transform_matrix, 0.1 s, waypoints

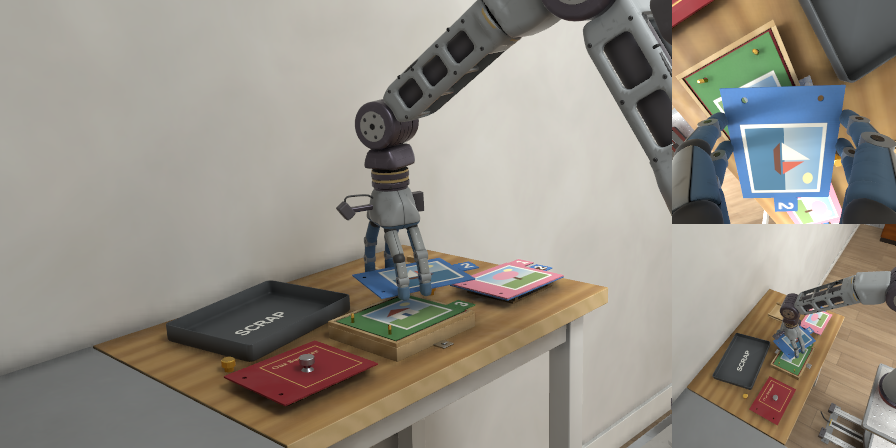R 824 63 81, 0 -3 -100, 92 -40 1, 124, tips 19 -71 147, 18 70 147, -18 70 147, -18 -70 147. Base. Camera -68 998 492, 72 -65 -24, -68 -73 -6
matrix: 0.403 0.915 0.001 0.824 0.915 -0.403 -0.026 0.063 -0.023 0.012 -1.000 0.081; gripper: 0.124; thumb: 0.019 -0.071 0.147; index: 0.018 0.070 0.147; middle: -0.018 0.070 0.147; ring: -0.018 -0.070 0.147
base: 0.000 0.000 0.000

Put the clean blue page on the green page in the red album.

matrix: 0.012 1.000 -0.002 0.793 1.000 -0.012 -0.004 0.095 -0.004 -0.002 -1.000 0.069; gripper: 0.110; thumb: 0.019 -0.066 0.148; index: 0.018 0.062 0.149; middle: -0.018 0.062 0.150; ring: -0.018 -0.062 0.150
